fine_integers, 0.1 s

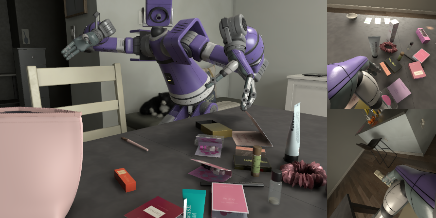R 526 -57 286, 61 71 -35, 61 -70 -38, 96, tips 15 -12 123, 21 106 124, 4 106 125, -13 107 122. L 362 607 149, 57 -22 -79, 25 -87 42, 96, tips 15 12 123, 21 -106 124, 4 -106 125, -13 -107 122. Camera 963 1039 268, -63 -74 -22, -76 65 0
52585,-5703,28623,-20807,-4754,-11917,9600,1492,-1201,12307,2112,10563,12425,394,10631,12533,-1256,10666,12164,36214,60723,14936,26368,5295,7741,9600,1501,1206,12306,2111,-10570,12422,396,-10623,12529,-1255,-10688,12155

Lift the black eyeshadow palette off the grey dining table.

52582,-5689,28635,-20805,-4766,-11910,9600,1492,-1200,12307,2112,10562,12425,393,10631,12533,-1256,10666,12164,37976,64327,15035,28407,7529,6780,9600,1500,1196,12309,2110,-10564,12424,396,-10617,12530,-1257,-10692,12153
